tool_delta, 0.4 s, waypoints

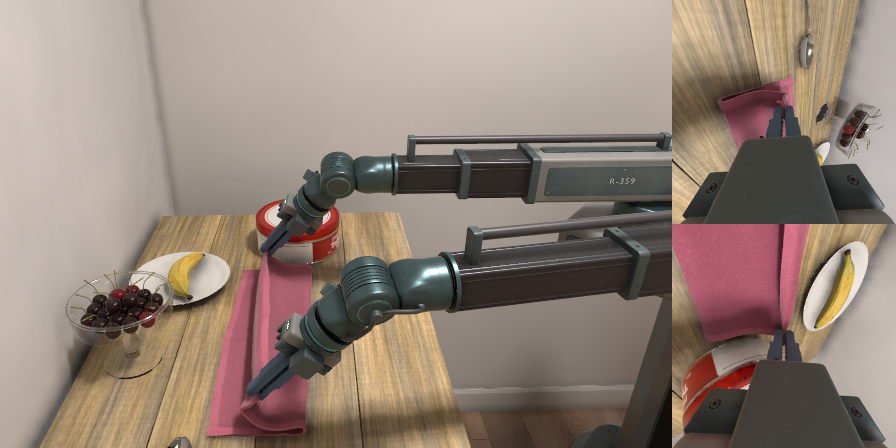R -139 570 994, -60 77 23, -80 -59 -10, 4. L -109 570 596, -63 77 11, -78 -62 -5, 4. Camera 1499, 0 46 89, 100 0 0

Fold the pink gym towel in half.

R501501506504502500496 L501499505504501500496
